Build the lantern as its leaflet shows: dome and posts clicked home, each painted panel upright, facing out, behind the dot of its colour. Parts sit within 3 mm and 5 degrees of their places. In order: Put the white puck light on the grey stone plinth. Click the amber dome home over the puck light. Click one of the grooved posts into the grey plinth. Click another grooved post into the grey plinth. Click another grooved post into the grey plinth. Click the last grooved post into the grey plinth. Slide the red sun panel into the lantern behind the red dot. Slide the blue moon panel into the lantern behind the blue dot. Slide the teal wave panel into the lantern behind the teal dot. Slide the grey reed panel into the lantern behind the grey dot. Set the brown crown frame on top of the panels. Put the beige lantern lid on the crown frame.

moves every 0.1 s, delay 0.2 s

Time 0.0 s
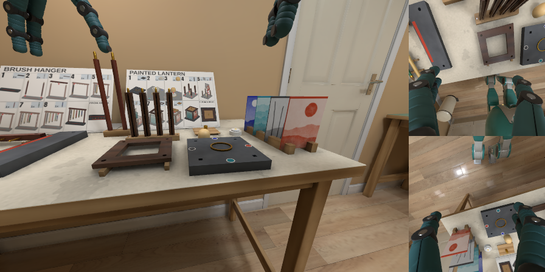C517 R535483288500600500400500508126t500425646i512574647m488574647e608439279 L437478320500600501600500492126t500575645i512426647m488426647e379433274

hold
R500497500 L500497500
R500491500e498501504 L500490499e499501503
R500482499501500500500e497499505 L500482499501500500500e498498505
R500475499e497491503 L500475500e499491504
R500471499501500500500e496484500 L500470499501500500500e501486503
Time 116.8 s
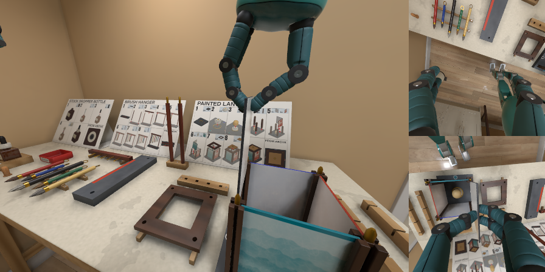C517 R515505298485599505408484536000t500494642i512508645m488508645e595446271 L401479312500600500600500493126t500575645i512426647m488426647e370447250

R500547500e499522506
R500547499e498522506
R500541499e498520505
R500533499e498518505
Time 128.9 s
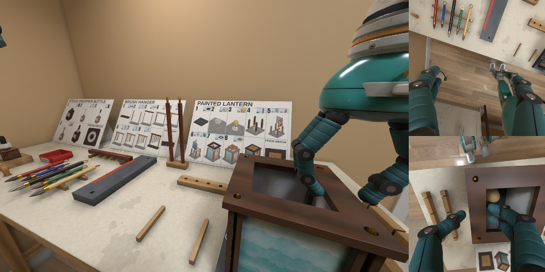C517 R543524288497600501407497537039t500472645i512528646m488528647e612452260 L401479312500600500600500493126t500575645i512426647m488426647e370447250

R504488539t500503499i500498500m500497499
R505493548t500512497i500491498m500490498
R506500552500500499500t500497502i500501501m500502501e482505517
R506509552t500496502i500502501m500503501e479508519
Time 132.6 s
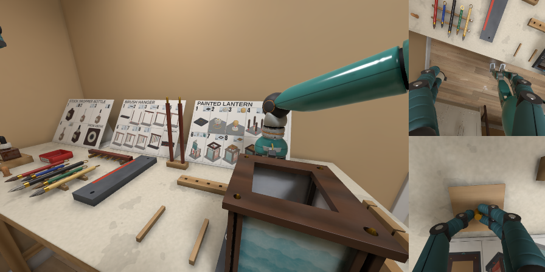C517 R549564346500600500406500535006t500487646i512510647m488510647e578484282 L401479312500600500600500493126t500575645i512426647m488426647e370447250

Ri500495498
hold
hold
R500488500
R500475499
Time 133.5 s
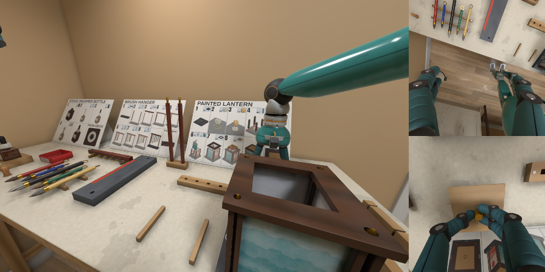C517 R548552344500600500406500535004t500488645i512510646m488510647e584476281 L401479312500600500600500493126t500575645i512426647m488426647e370447250

R490455474i500492497m500491497e518469491
R490456474i500493497e515472491
R490455474e513472491
R490457474499501500500e511474490
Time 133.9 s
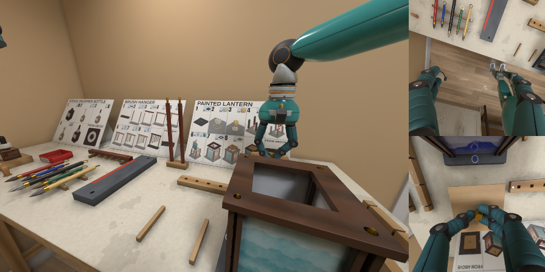C517 R544530332500600501406500535004t500489645i512509646m488509647e591462277 L401479312500600500600500493126t500575645i512426647m488426647e370447250

R489459471
R487462467500501500500
R486473460
R484482456
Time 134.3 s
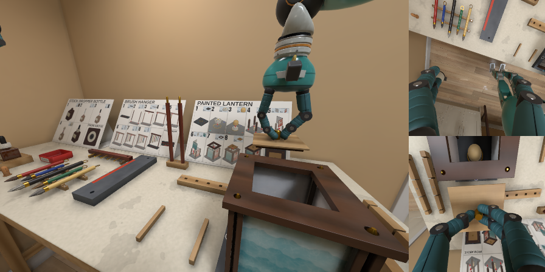C517 R539515320500600501407500536004t500489645i512509646m488509647e596451272 L401478312500600500600500493126t500575645i512426647m488426647e370447250

R483491454499501500500e506487492
R483498454e503490494
R486506462e501497498
R489511473e499501501
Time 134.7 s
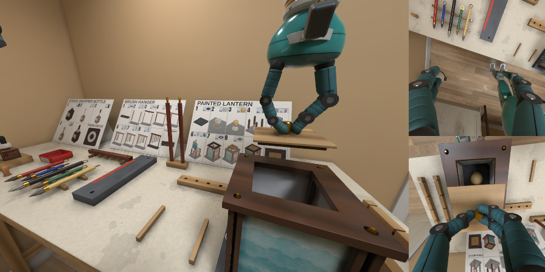C517 R532511298501600501407500537004t500489645i512509646m488509647e599446269 L401479312500600500600500493126t500575645i512426647m488426647e370447250

R494517485e500506503
R497517494e500508503
R499512498e500506502
Re501501500
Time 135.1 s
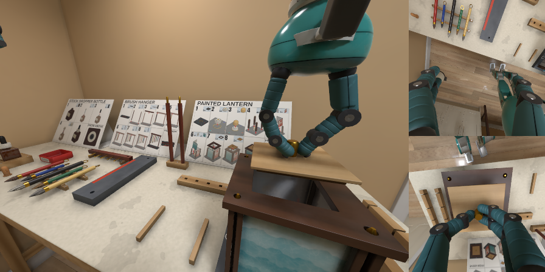C517 R529517293501600500407501538004t500489645i512509646m488509647e599448270 L401479312500600500600500493126t500575645i512426647m488426647e370447250

hold
hold
R500504500502500502500
R500509499504500504500
R500509499504500503500
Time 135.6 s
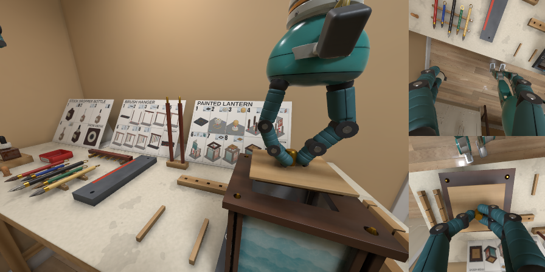C517 R529518293500600501407500537004t500489645i512509646m488509647e599449270 L401479312500600500600500493126t500575645i512426647m488426647e370447250

R500507500
R500507500
R500508500
R500505500
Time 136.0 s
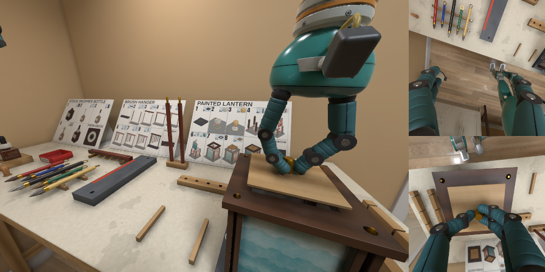C517 R529522293497600505407495537004t500489645i512509646m488509647e601451269 L401479312500600500600500493126t500575645i512426647m488426647e370447250

R500502500
hold
hold
R500500500
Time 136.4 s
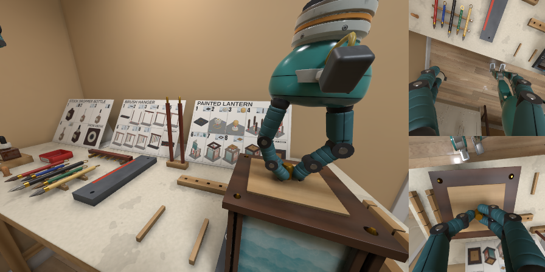C517 R529523293497600505407496537004t500489645i512509646m488509647e601451269 L401479312500600500600500493126t500575645i512426647m488426647e370447250

Rm500490495
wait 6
Rt500506497i500495498m500493497
Rt500502499i500498499m500498499
Rt500499500i500501500m500501500
Rt500498500i500502500m500502500
Rt500496500i500504500m500503500
Rt500495500i500505500m500505500
Rt500491500i500510500m500510499
Rt500490500i500508500
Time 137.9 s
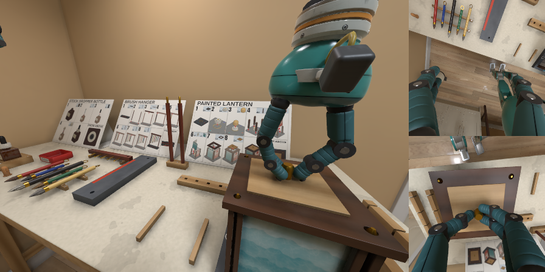C517 R529523293497600505407495537011t500485645i512513646m488513647e601451269 L401479312500600500600500493126t500575645i512426647m488426647e370447250

Rt500491501i500505500m500505500
Rt500494501
Rt500496501
hold
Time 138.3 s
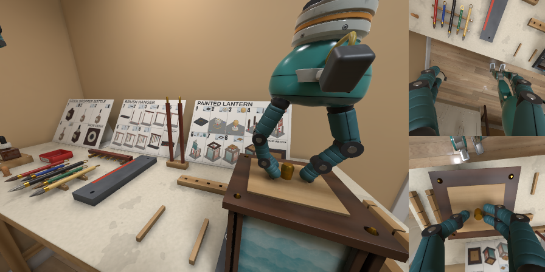C517 R529523293497600505407496537028t500476645i512520646m488520647e601451269 L401479312500600500600500493126t500575645i512426647m488426647e370447250

Rt500498501
Rt500499501
hold
R500498500t500500501
R500489499
R500478497t500502500
R499470489t500503499
R498467479t500503499
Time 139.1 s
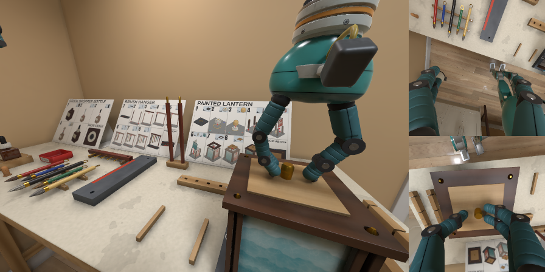C517 R529520292497600505407495537028t500475646i512520646m488520647e601449268 L401479312500600500600500493126t500575645i512426647m488426647e370447250

R498467470
R498469467
R498475472
R498482480e499486493
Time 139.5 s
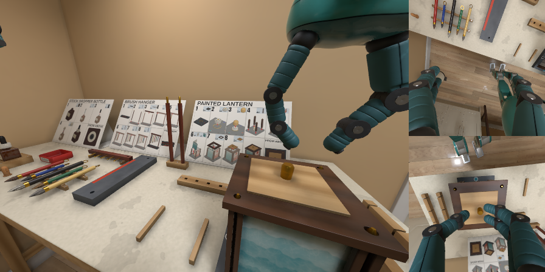C517 R528506282497600505407495537025t500478645i512520646m488520647e603441264 L401479312500600500600500493126t500575645i512426647m488426647e370447250

R499491490e499491496
hold
hold
hold
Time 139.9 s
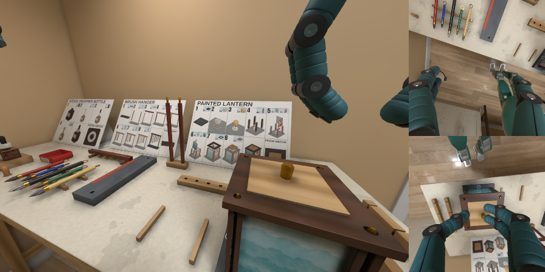C517 R528500275497600505407495537025t500478645i512520646m488520647e603437262 L401479312500600500600500493126t500575645i512426647m488426647e370447250

hold
hold
hold
hold
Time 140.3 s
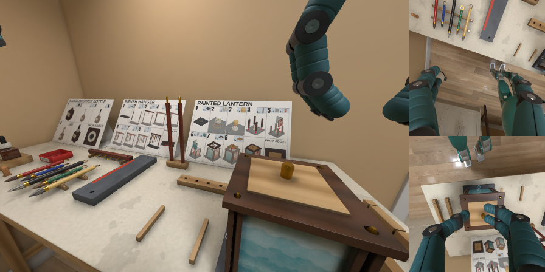C517 R528500275497600505407495537025t500478645i512520646m488520647e603437262 L401478312500600500600500493126t500575645i512426647m488426647e370447250

hold
hold
hold
hold
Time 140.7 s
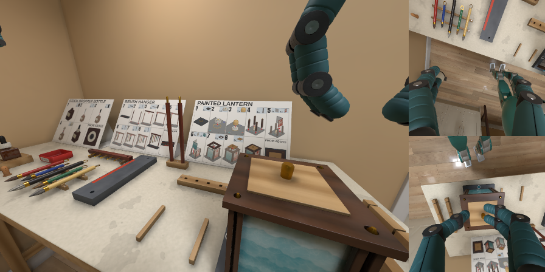C517 R528500275497600505407495537025t500478645i512520646m488520647e603437262 L401478312500600500600500493126t500575645i512426647m488426647e370447250

hold
hold
hold
hold
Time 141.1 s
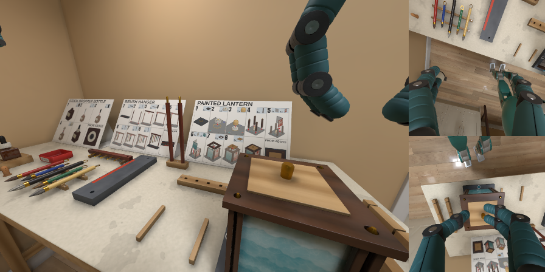C517 R528500275497600505407495537025t500478645i512520646m488520647e603437262 L401478312500600500600500493126t500575645i512426647m488426647e370447250

done
